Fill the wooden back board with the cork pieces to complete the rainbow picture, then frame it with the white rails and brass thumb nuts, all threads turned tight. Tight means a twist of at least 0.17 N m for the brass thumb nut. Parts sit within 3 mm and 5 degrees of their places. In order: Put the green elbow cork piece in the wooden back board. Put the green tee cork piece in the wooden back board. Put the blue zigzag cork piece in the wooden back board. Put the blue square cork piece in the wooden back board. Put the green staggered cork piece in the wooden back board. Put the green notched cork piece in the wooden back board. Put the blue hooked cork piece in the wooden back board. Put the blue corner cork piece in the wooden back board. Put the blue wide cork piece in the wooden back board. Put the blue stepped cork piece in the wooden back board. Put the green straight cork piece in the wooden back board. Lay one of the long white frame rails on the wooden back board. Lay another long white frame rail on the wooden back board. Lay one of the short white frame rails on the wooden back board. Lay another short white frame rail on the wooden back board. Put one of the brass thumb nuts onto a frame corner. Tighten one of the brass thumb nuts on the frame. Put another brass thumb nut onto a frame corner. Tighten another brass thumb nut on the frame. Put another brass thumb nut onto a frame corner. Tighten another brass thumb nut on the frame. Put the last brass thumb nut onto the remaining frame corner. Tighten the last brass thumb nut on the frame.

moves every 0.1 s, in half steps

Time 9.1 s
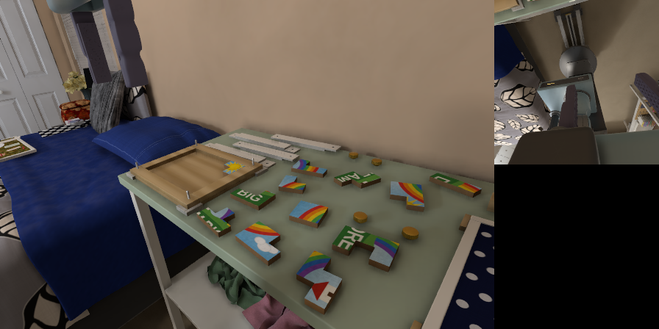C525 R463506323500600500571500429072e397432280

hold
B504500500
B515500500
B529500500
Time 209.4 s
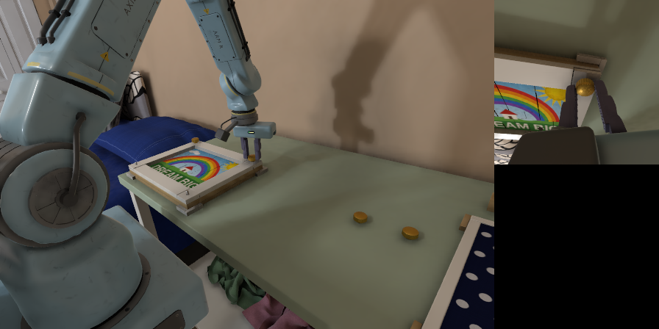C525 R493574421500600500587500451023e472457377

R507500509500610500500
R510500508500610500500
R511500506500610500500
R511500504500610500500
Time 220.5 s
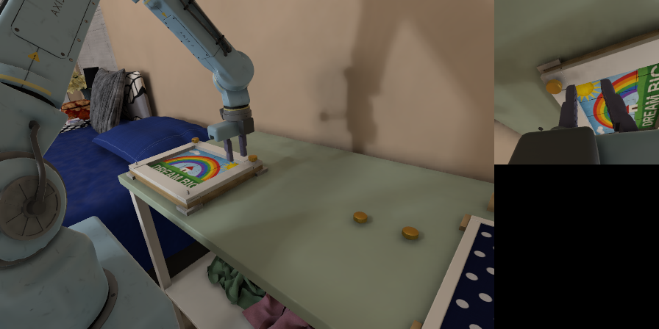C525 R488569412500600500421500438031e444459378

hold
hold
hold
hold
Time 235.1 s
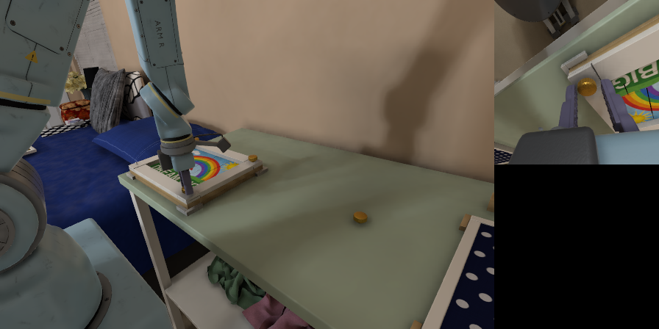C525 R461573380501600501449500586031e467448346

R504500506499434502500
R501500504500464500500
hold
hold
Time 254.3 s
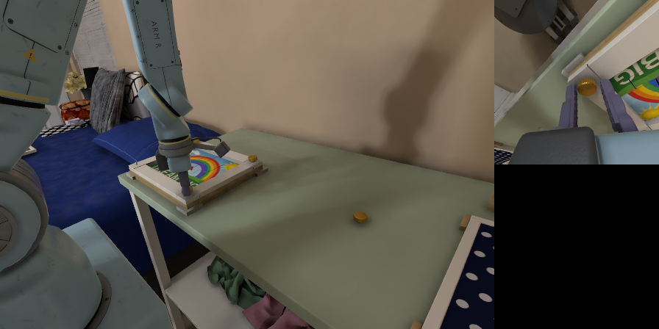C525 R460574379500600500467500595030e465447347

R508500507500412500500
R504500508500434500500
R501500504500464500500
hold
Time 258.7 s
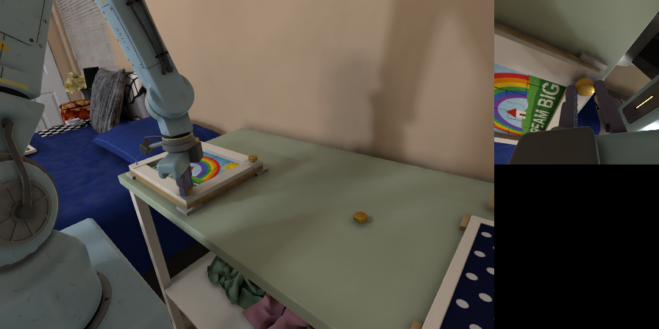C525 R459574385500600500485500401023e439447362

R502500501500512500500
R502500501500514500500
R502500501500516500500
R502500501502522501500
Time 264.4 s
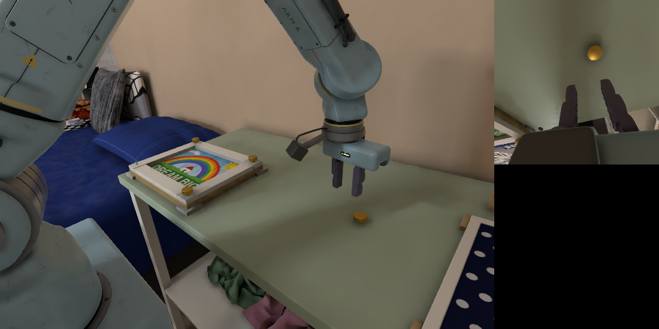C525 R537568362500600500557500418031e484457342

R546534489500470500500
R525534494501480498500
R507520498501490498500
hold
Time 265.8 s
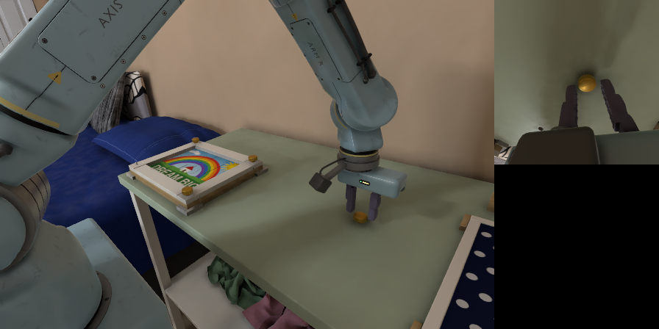C525 R544581361500600500570500429031e495467342

R500510500
R500506500500500500487
R501502498
hold
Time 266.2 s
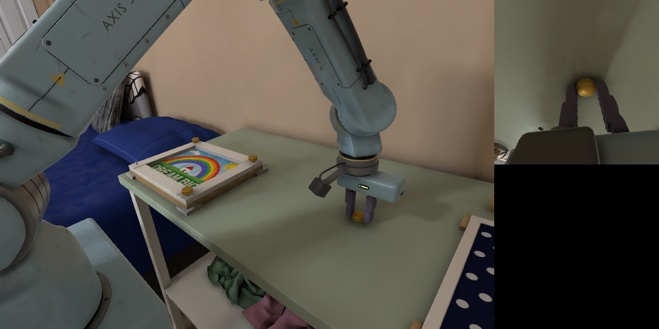C525 R544583361500600500570500429024e496467342

hold
hold
R500484500500500500492
R497464501500496500500
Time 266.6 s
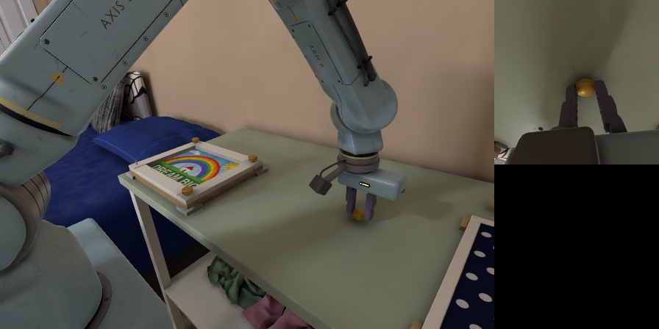C525 R544580361500600500571500429023e495467342

R482444509500484500500
R464434519500472500500
R433444534500458500500
R407460548500446500500
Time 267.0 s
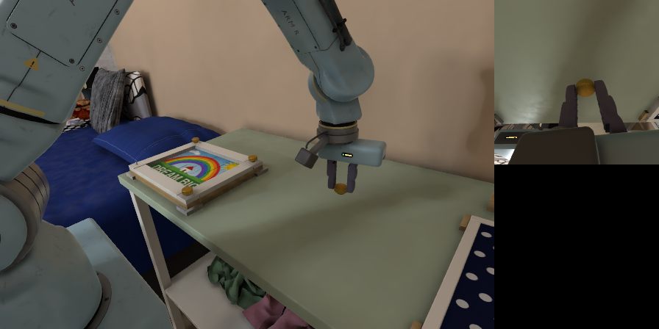C525 R536569365500600500583500445023e486457340

R393476558499438502500
R391490557499432502500
R389498559500424500500
R389500559500418500500
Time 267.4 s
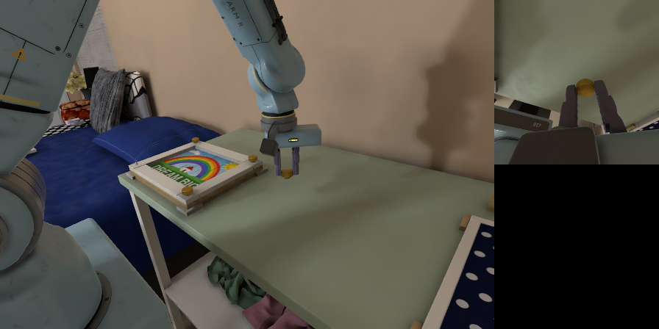C525 R508566379500600500600500502023e474450342

R390500559500416500500
R391500557500414500500
R392500555500414500500
R392500555499414502500
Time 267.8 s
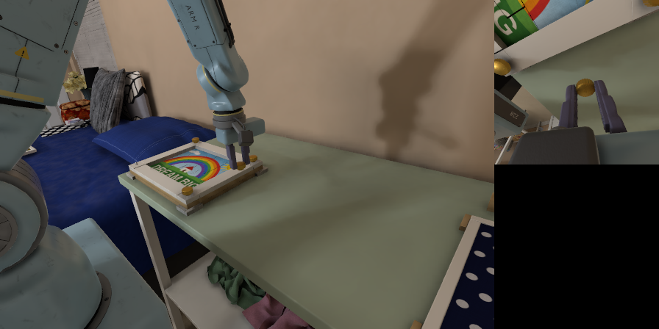C525 R487566390501600500582499557023e466448346

R393500558499412502500
R393500558502412501500
R394500556502414501500
R391500557499416502500
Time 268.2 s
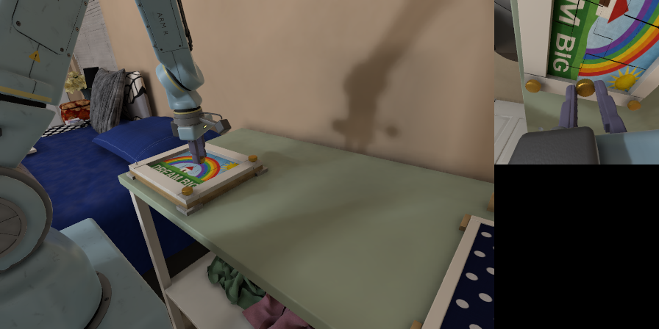C525 R460566404500600501521499598023e461448353

R389500559499418502500
R388500560500420500500
R390500559500424500500
R390500559502430501500
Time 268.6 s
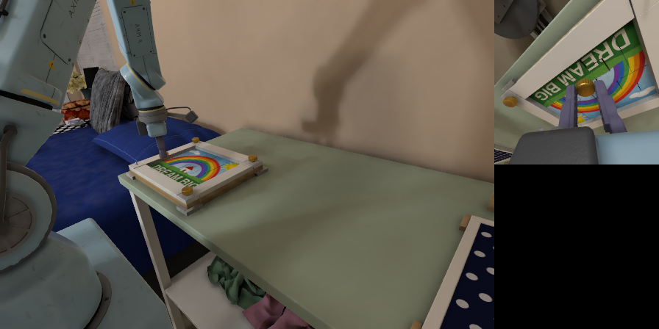C525 R435566417500600500462500593023e455452364

R398500556502442501500
R406502552500452500500
R422508541499464502500
R443514531499474502500
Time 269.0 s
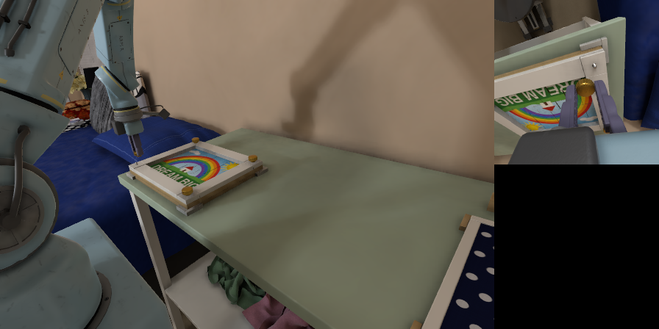C525 R416567427499600500434499575023e449459375

R466520518502484501500
R487524508502492501500
R497516501
R500506500500500500500
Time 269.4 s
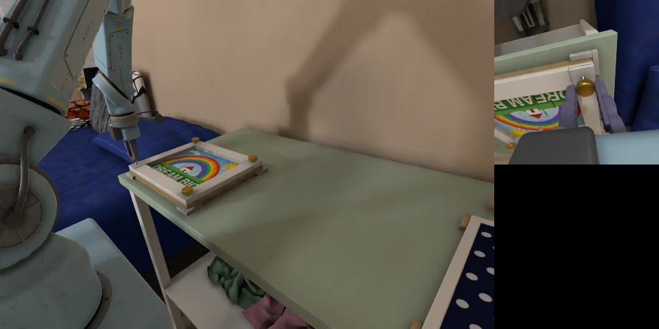C525 R412571429499600501429499571023e447462379

hold
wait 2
R503502499
R503506499
R502510501
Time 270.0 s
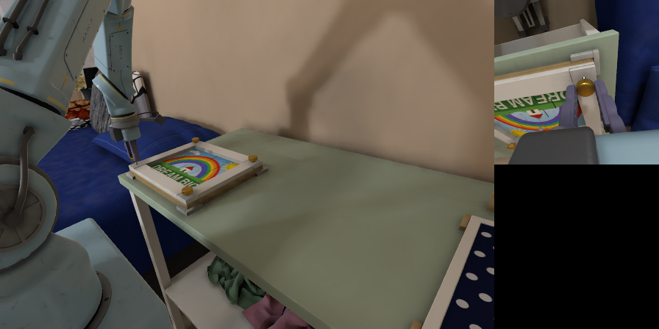C525 R413571428499600501429499571023e447463379

R500510500
R500508500
R500508500
hold
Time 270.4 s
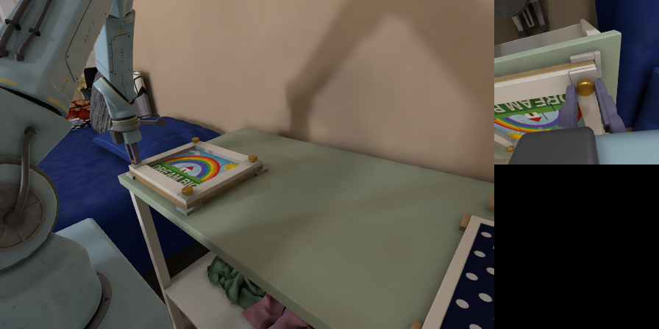C525 R413573428499600501429499571023e447464380

R500500500
R500500500500500500504
hold
hold
hold
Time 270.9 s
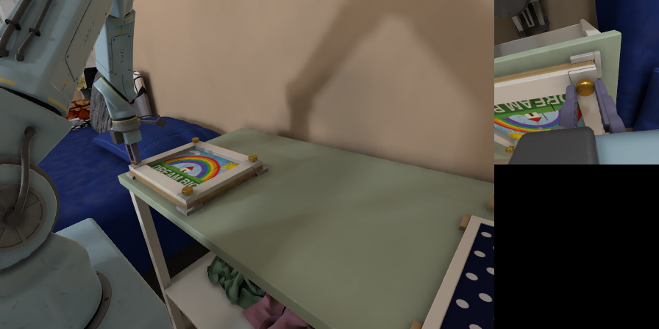C525 R413573428499600501429499571023e447463380

hold
R498500499500526500506
R496500499500558500500
R492500497500584500500
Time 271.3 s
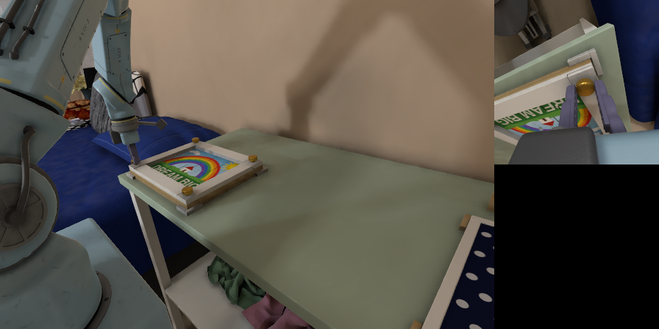C525 R412573428499600501453499588023e444463380

R491500497500600500500
R489500500500610500500
R489500502500614500500
R490500505500614500500
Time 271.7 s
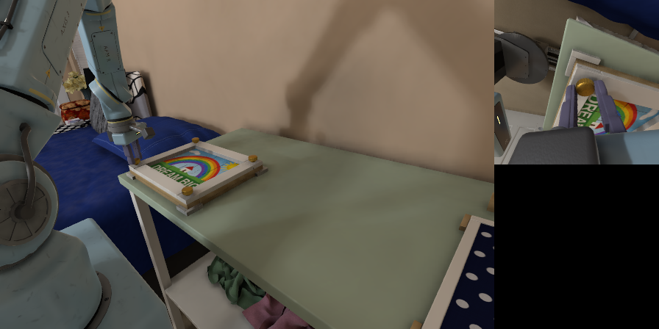C525 R410573428499600500534500594023e435460379

R491500507500616500500
R493500508500618500500
R494500511500616500500
R496500511500616500500
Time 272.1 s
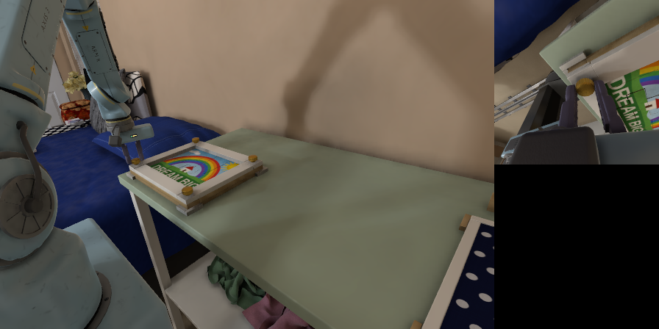C525 R408573429499600501594500533023e426459379

R498500512500616500500
R502500511500616500500
R504500512500616500500
R507500511498616499500
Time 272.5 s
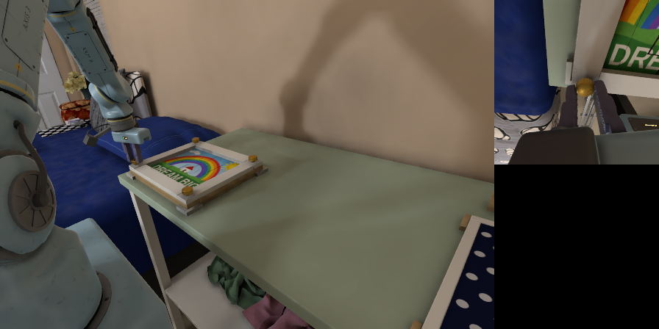C525 R408574432500600500585500448023e416459379

R507500509500616500500
R510500508500616500500
R511500504500616500500
R512500502500616500500
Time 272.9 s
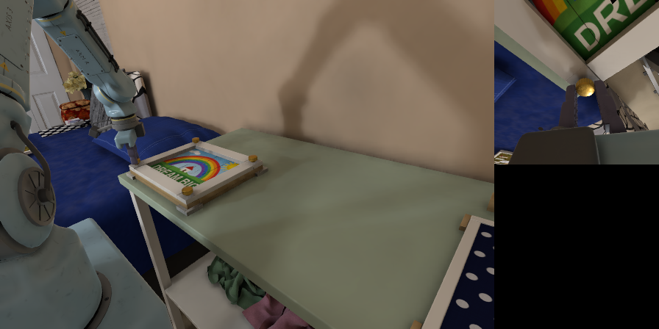C525 R410574433500600500514500401023e407461379

R513500500500616500500
R511500498500616500500
R510500495500616500500
R509500493500616500500
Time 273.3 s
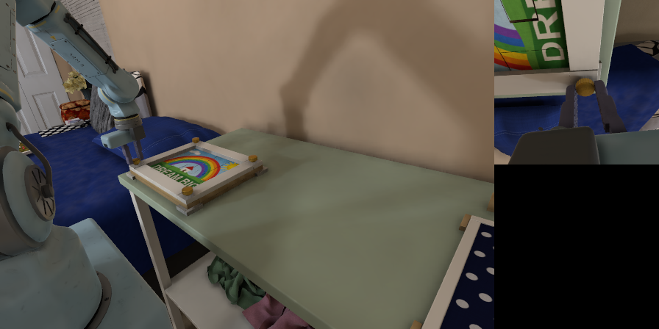C525 R413574432500600500432500427023e398463378

R508500490500614500500
R505500491500596500500
R503500492500568500500
R501500498500516500500
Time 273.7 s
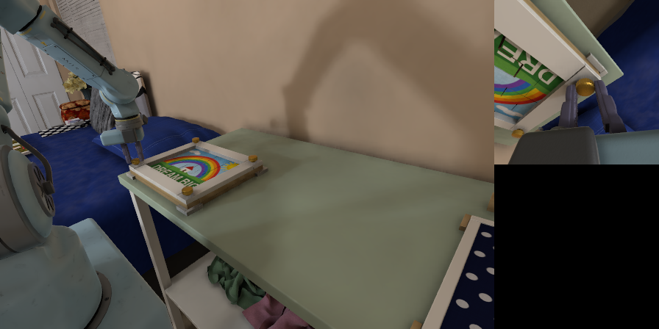C525 R414574431500600500402500478023e389466377

R501500503498462499510
R499500508498420499508
R496500511500396500500
R492500512500386500500
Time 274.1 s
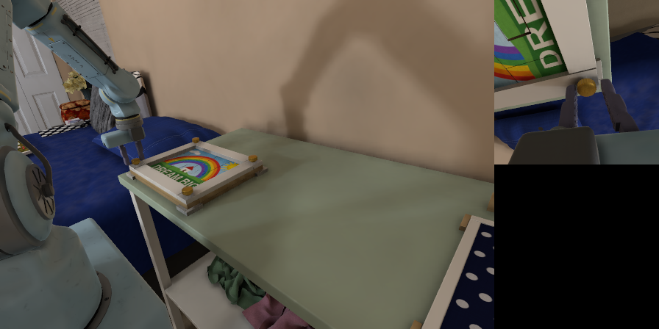C525 R413574433500600500434500425031e396464378

R490500509500382500500
R488500504500384500500
R487498502500382500500
R485500499500382500500
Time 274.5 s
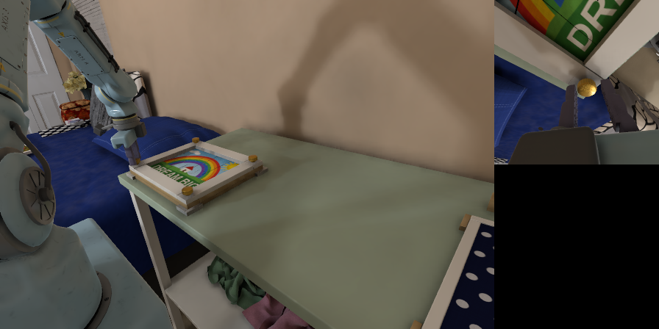C525 R411574433500600500506500400031e405461379

R486500497500384500500
R487500494500384500500
R489500490498386499500
R494500487498384499500
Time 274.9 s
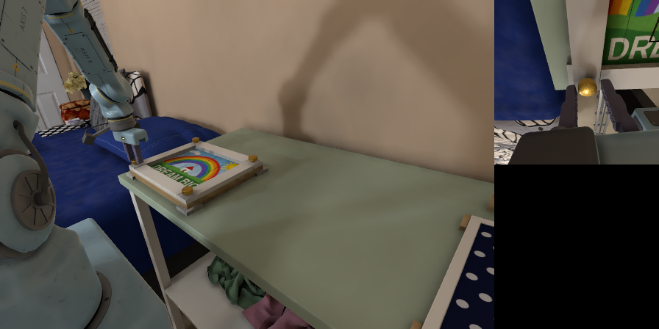C525 R408574432500600500587500451031e414460379

R496500486500384500500
R498500487500386500500
R500500487500384500500
R505500487500382500500
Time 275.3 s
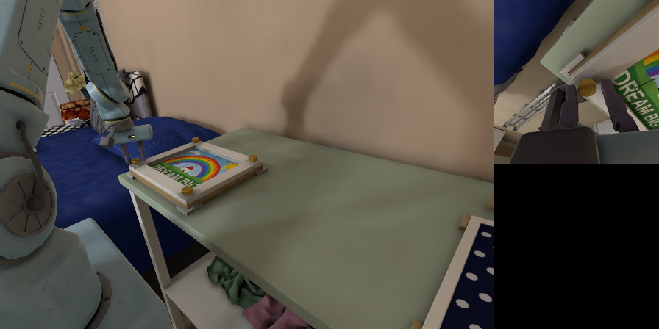C525 R408574429500600500593500537031e423459379

R507500486500382500500
R508500488500386500500
R512500491500384500500
R514502496500384500500
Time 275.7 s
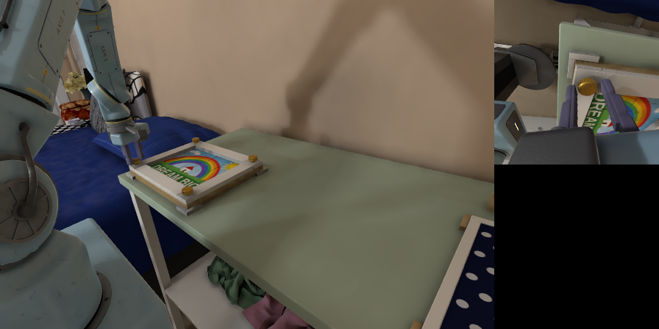C525 R409573427500600501541500591031e433459379

R513502498500384500500
R513500500500386500500
R514498503500388500500
R513500506498392499500
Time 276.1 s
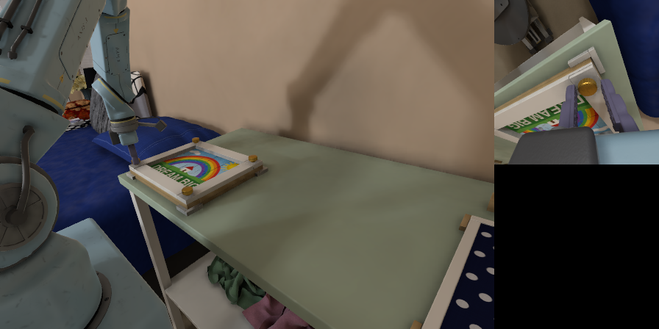C525 R413573427500600501447499585031e444462380

R510502508498394499500
R507500509500404500500
R503500510499422502500
R500500506499450502500
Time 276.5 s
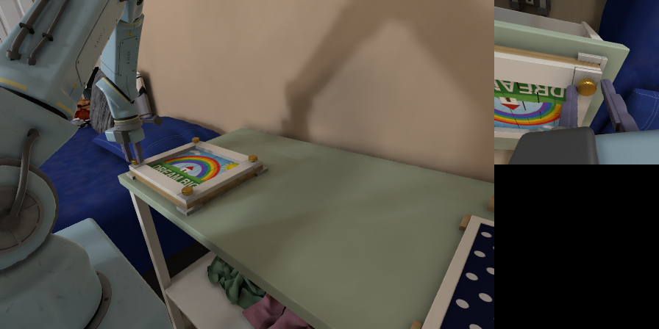C525 R414573429499600500406499535031e451466381

R499502502500480500500
hold
hold
R500500500500506500489
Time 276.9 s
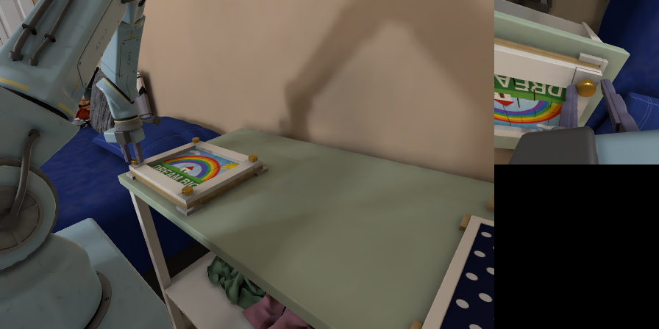C525 R414573429500600501405499531031e452467382

R498500499500528500500
R497500497500554500500
R494498494500580500500
R492498493500598500500
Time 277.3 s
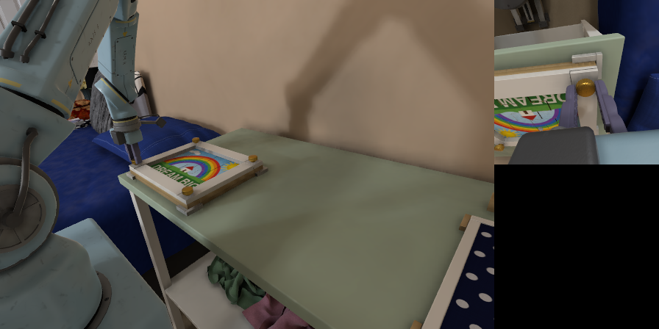C525 R413574429500600500423499564023e448465381

R491498495500606500495
R489500496500610500500
R488500498500612500500
R489500502500616500500
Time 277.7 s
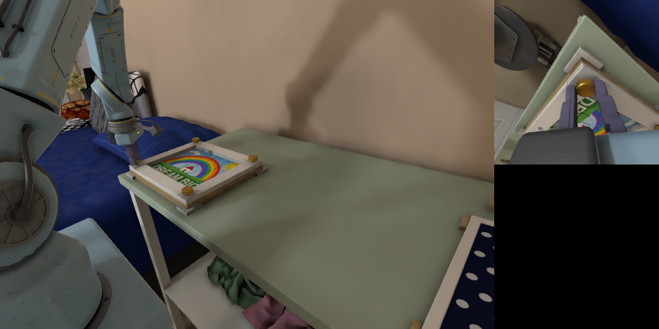C525 R411574428499600500506500600023e440461380

R488500504500618500500
R489500507501616498500
R491500507501616498500
R492500510500618500500
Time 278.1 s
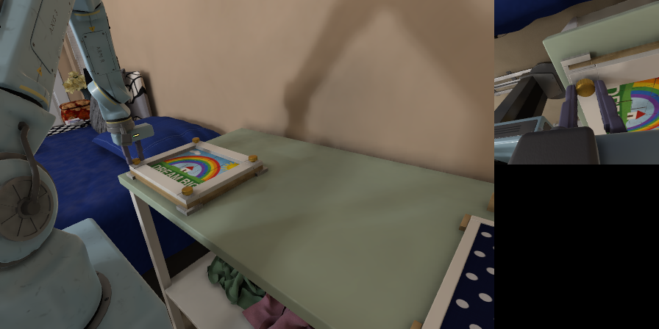C525 R409574429500600500581500558023e429459380

R496500511500616500500
R498500512500618500500
R500500511500618500500
R502500511500618500500
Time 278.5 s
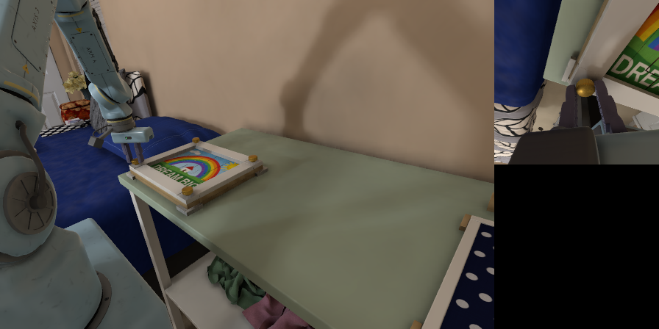C525 R408574431499600500596501473023e420459379

R505498510500616500500
R507498509500616500500
R511498506500616500500
R511498504500618500500e450508497
